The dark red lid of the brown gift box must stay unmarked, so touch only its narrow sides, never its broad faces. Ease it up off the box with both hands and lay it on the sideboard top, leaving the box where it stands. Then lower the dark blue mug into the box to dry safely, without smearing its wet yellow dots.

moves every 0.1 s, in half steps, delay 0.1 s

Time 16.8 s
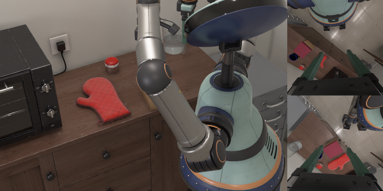C539 R537743631500600500468500405080e606700641 L501725556500600500468500405080e503681486

hold
R500504500 L500504500
R500516500e500516500 L500514500e500516500
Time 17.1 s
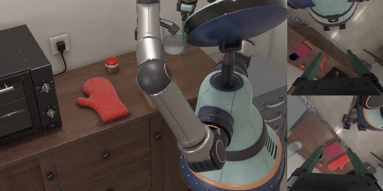C539 R537743631500600500468500405080e606700642 L501725556500600500468500405080e503681486

R500530500e500530500 L500530500e500532500
R500542500e500542500 L500542500e500540500
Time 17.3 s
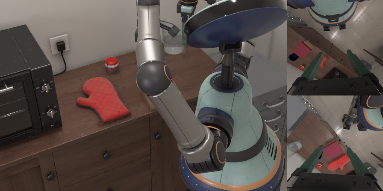C539 R537746631500600500468500405080e606704642 L501729556500600500468500405080e503684486

R500550500e500546504 L500552500e498542498
R500550500e500546504 L500550500e498544498
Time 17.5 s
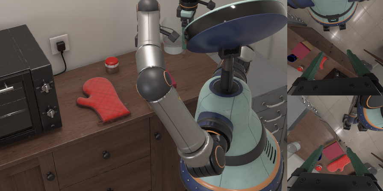C539 R537752631500600500467500405080e606709642 L501734556500600500468500405080e503689486

R500542500e500542500 L500542500e498542500
R500540500e500540500 L500540500e500542500
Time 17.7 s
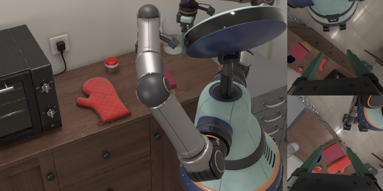C539 R537757631500600500467500405080e606713642 L501739556500600500468500405080e503693486

R500542500e500540500 L500542500e500540500
R500540500e500540500 L500540500e500540500
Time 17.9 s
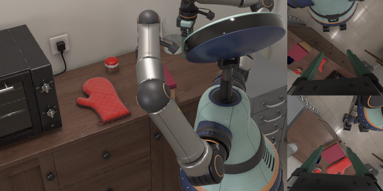C539 R537761631500600500467500405080e606718642 L501744556500600500468500405080e503698486

R500538500e500540500 L500538500e500540500
R500538500e500540500 L500538500e500540500
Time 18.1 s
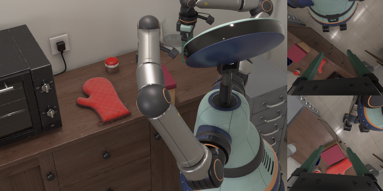C539 R537765631500600500467500405080e606722642 L501748556500600500468500405080e503702486

R500538500e500540500 L500538500e502540500
R500532500e500536496 L500532500e502540502
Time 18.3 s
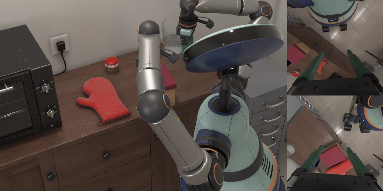C539 R537770631500600500467500405080e606727642 L501752556500600500468500405080e503706486

R500522500e499528494 L500522500e504534504
hold
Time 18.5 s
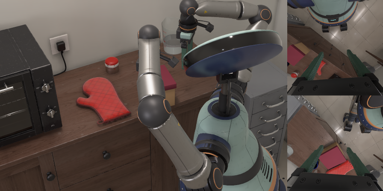C539 R537772631500600500468500405080e606729642 L501755556500600500468500405080e503709486

R500502500
hold
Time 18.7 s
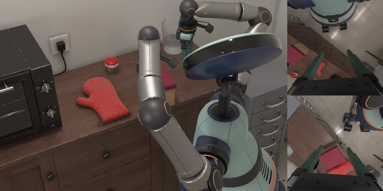C539 R537772631500600500467500405080e606730641 L501755556500600500468500405080e504711486

hold
hold
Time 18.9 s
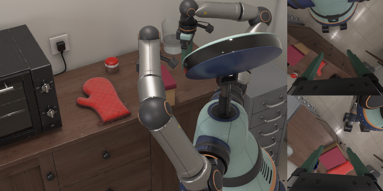C539 R537773631500600500468500405080e606730641 L501755556500600500468500405080e504711486

R489506511500508500500 L505508510503494494497
R476512524500518500495 L508514519507488485492
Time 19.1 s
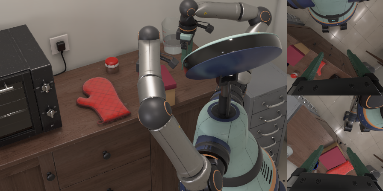C539 R537773632500600500465500406080e605730642 L501755557501600501470502405077e503711486

R463518535498526498500 L511518529510484479500
R456520542498532500496 L513522535512480477494
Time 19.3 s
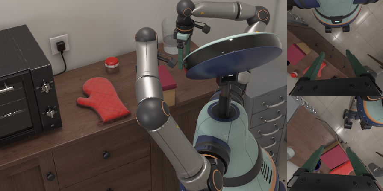C539 R533775636501600499457500410075e602729642 L502757560509599505476507403072e501712487

R454522544500534500500 L515524537514478475500
R454520544500534500496 L515522537514478473495
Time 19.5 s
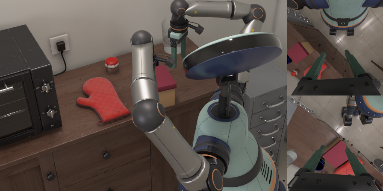C539 R528777640501600499445500416072e598727642 L504760564517598511485514402066e498714487

R452520544500534500500 L513522537514478473500e478514496
R454522544500534500497 L514522539514478475495
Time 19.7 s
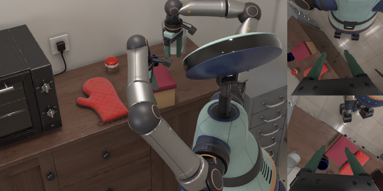C539 R522779645501600499435500424068e593725643 L506762568526595518495520402061e495716487

R456522544500534500500e455500512 L516520539514478475500
R454522544500534500497e453506516 L516522539514478475495
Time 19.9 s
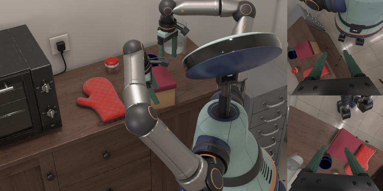C539 R518782650502600498426500433065e588725644 L507765572533591525505524403056e493717486

R452522546498534500500 L512522539514478473500
R452520544500534500496 L512520539516478472494
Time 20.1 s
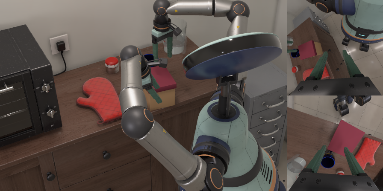C539 R513784655502600497418500443062e582725645 L509767577539586532515528405051e490720486

R452522544500534500500e451510514 L514520539516478474500
R454522542500534500500e453518518 L511520537514478475495
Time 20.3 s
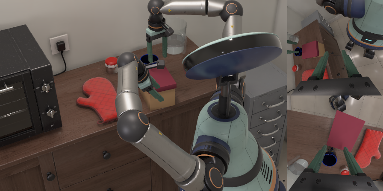C539 R509786659502600498412501452058e579725645 L510769580544581539524531408045e489721485

R463518537498528500500e461512510 L512518539514480475500
R470512529500520502500 L511518537514480475495
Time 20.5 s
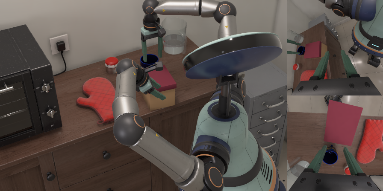C539 R503789664502600496406500465058e571727648 L511772585549573548536533413040e485725484

R485508515502512502500 L511518537514478475500
R496504504 L510520539514478475494
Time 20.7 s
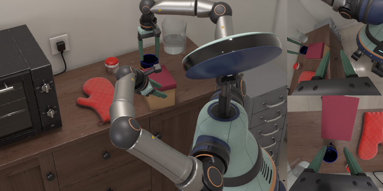C539 R501790666501600497405500470058e569727648 L513774589551566556546534418035e482728484

R500500500500500500500 L510520539514478473500
L509518537514478473495
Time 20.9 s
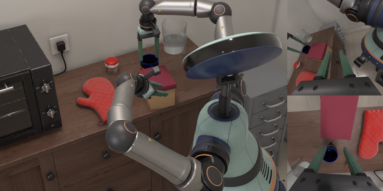C539 R501790666501600497405500470058e569727648 L513775593552560561554533422029e481730484

L509518537514478475500
L508518539514478475495
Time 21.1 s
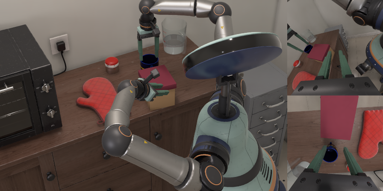C539 R501790666501600497405500470058e569727648 L515778598552549570565530431024e476736485

L508518539514478475500
L507518537514478475495
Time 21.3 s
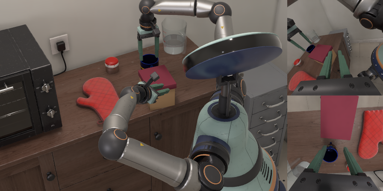C539 R501790666501600497405500470058e569727648 L516780602550540577574527438019e473741487

L507520537514478473500
L505520536514478473495
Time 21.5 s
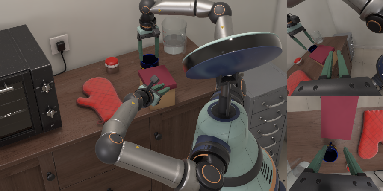C539 R501790666501600497405500470058e569727648 L516782606547531582581522445014e470748489

L505520536514478475500
L505520536514478475500
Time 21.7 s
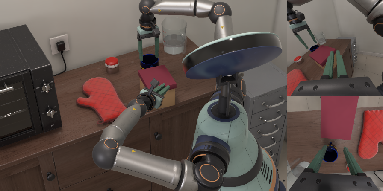C539 R501790666501600497405500470058e569727648 L517784610543522588587516453008e468756491

L505520536514478475500
L503518536514478475492
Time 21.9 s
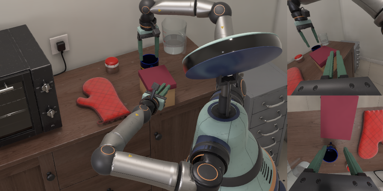C539 R501790666501600497405500470058e569727648 L518785613539516591591511459008e467761492

L503516530510482479500
L500512522509486483500e506578520
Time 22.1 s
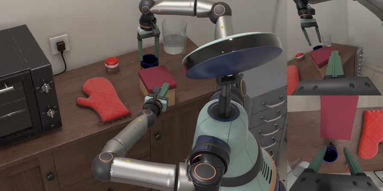C539 R501790666501600497405500470058e569727648 L518788617531507595595503468000e466776497

L501506512505492491500
hold
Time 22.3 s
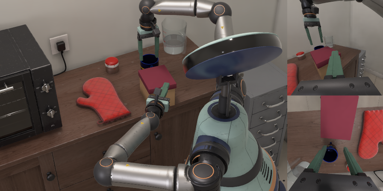C539 R501790666501600497405500470058e569728648 L518789619528504596596500472000e467782498

hold
hold
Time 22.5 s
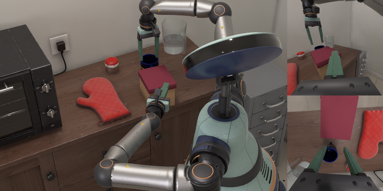C539 R501790666501600497405500470058e569727648 L518788619528504596596500472000e467782498

R500520500 L500520504
R500542500 L501538506
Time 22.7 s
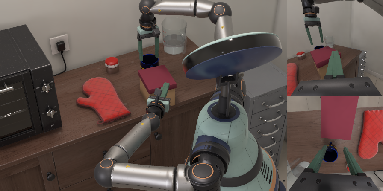C539 R501791666501600497405500470058e569728648 L518790619528504596596500472000e467783499

R500552500 L499546508
R500546500 L499542510
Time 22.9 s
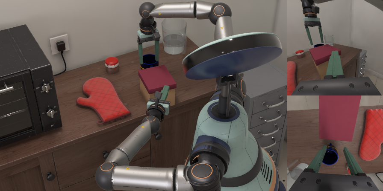C539 R501797666501600497405500470058e569729649 L518795620528504596596500472000e468788499

R503536492 L497532512
R505524486 L495520516
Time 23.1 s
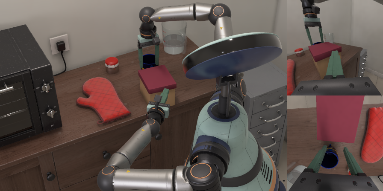C539 R501800666501600497405500470058e569730650 L518798621528504596596500472000e468791499

R507510483 L494510519
R507502483 L496502518
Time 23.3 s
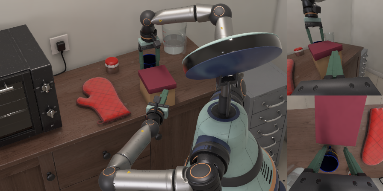C539 R502802663501600497405500470058e570730650 L517800623528504596596500472000e469793501

R507500483 L495498516
R505500486 L493498515500498500500
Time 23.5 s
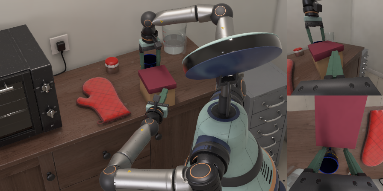C539 R503802662501600497405500470058e571730650 L517800625529504596596500471000e470793502

R503500490
hold
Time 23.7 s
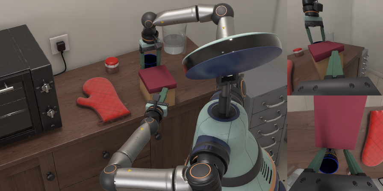C539 R503802662500600498405500470058e572730650 L517800625529504596596500471000e470793503

hold
R503496490 L493496509
R503490488 L493490511
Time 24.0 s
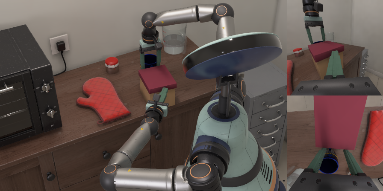C539 R503802662500600498405500470058e572730650 L517800625529504596596500471000e470793503

R503486488 L493486511
R503486488 L493484509
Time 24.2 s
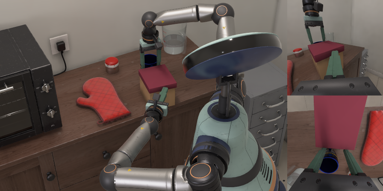C539 R503801662500600499405500470058e572730649 L517799625529504596596500471000e470792503

R503484488 L493482509
R503478488 L493478509
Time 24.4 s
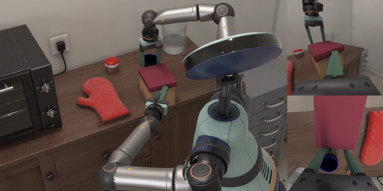C539 R503799662500600499405500470058e572729649 L517797625529504596596500471000e469789503

R503474488 L493474511
R503474488 L493474511
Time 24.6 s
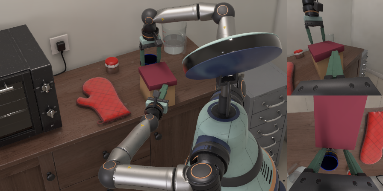C539 R503797662500600499405500470058e573728648 L517794625529504596596500471000e469787503

R503476486 L491474509
R503478486 L491474509
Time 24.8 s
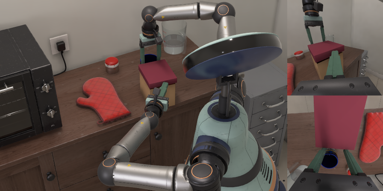C539 R503794662500600499405500470058e573728648 L517792625529504596596500471000e468784504

R503486488 L491484511
hold
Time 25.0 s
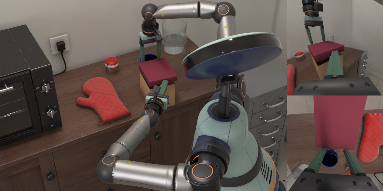C539 R503792662500600499405500470058e573727648 L517789625529504596596500471000e468782504

hold
hold
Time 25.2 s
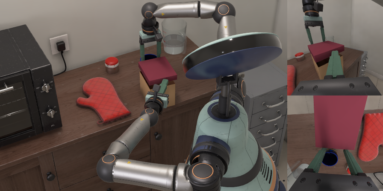C539 R503792662500600499405500470058e573727648 L517789625529504596596500471000e468782504

R518500498 L508498521
R537500513 L527498534
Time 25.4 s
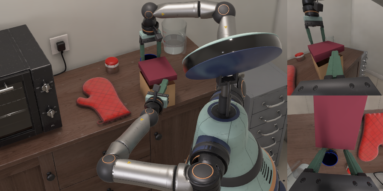C539 R503792662500600499405500470058e573727648 L518789626529504596596500471000e468782504

R554500525 L542500546
R563500531 L551502554
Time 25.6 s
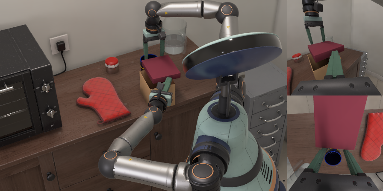C539 R509791666500600499405500470058e578729649 L524789630529504596596500471000e471782510

R567502534e553520509 L555500557
R569502536 L557500557
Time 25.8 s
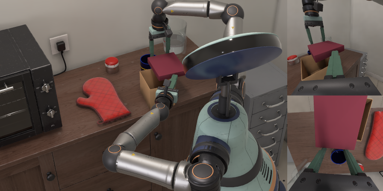C539 R516791671500600499405500469058e584732651 L531789635529504596596500471000e474781518

R569502536 L557500557
R567506534 L553506555
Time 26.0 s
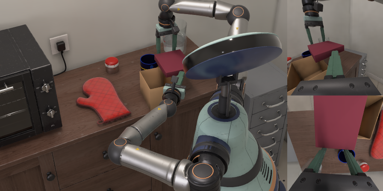C539 R523791676500600498405500469058e590735652 L538789640529503596596500471000e478781525

R556524525 L542526546
R539546515 L525546536
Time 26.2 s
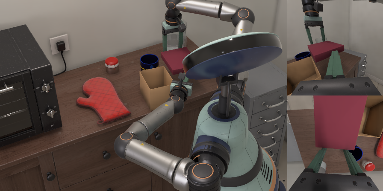C539 R529793680500600498405499469058e594738653 L544791644529503596596500471000e483783530

R520562502 L506562524
R507570493 L493570513
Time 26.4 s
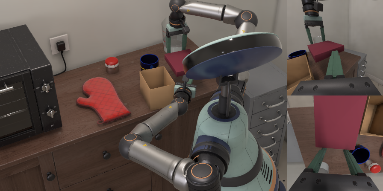C539 R531800682500600499405500469058e597742654 L546797646529503596596500471000e485789531

R501574488e501520510 L487574507
R499576486 L487576507
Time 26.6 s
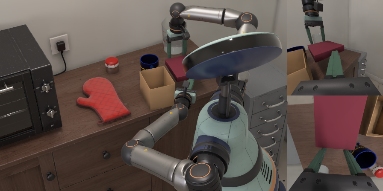C539 R531807682500600499405500469058e597744655 L546805646529503596596500471000e487797530

R499574486 L487576507
R499570486 L487572507
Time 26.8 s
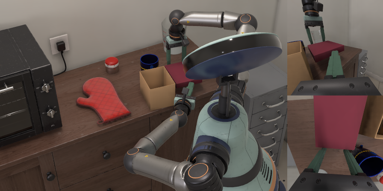C539 R531813682500600499405500469058e597745656 L546811645529503596596500471000e488801529

R501556488 L487558507
R503542488496502498497 L489540507
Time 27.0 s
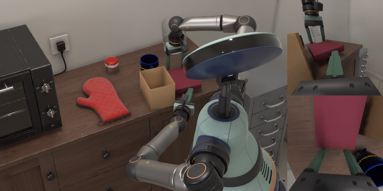C539 R530820681500600499405500469058e596748657 L545818645529503596596500471000e490808527

R503528490 L491526509
R503520488 L493518509
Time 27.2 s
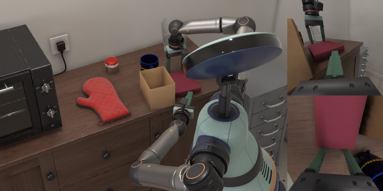C539 R530824681500600499405500470055e596750658 L545822645529503596596500471000e493814525

R503512488
L493506509
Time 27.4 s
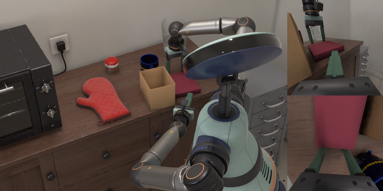C539 R530825681500600500405500470055e596750658 L545822645529503596596501471000e493815525

hold
hold
R500508500 L496506498
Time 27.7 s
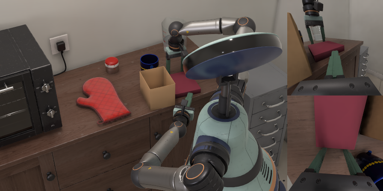C539 R530825681500600499405500470055e596750658 L545822645529503596596501471000e493815525

R497506512 L499504486
R492492525496500498500 L504492476e483494487
